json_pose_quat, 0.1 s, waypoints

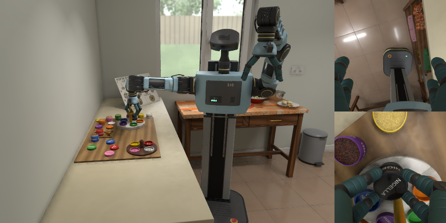R -108 -611 73, 0 0 -100, 26 96 0, 24, tips 21 -18 128, 19 22 130, -19 24 131, -19 -23 130. L 498 115 454, 0 0 -100, 0 -100 0, 112, tips 19 66 131, 19 -66 131, -19 -66 131, -19 66 131. Base. Camera 1478 -93 605, -94 -16 -30, -17 99 0
{"right": {"position": [-0.108, -0.611, 0.073], "rotation": [0.001, 0.133, 0.991, -0.001], "gripper": 0.024, "thumb": [0.021, -0.018, 0.128], "index": [0.019, 0.022, 0.130], "middle": [-0.019, 0.024, 0.131], "ring": [-0.019, -0.023, 0.130]}, "left": {"position": [0.498, 0.115, 0.454], "rotation": [0.001, -1.000, 0.000, 0.001], "gripper": 0.112, "thumb": [0.019, 0.066, 0.131], "index": [0.019, -0.066, 0.131], "middle": [-0.019, -0.066, 0.131], "ring": [-0.019, 0.066, 0.131]}, "base": [0.000, 0.000, 0.000]}

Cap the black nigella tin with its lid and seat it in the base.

{"right": {"position": [-0.108, -0.611, 0.072], "rotation": [-0.001, 0.139, 0.990, -0.003], "gripper": 0.012, "thumb": [0.021, -0.019, 0.128], "index": [0.019, 0.024, 0.130], "middle": [-0.019, 0.025, 0.131], "ring": [-0.019, -0.024, 0.130]}, "left": {"position": [0.499, 0.115, 0.454], "rotation": [0.000, -1.000, 0.000, 0.000]}}
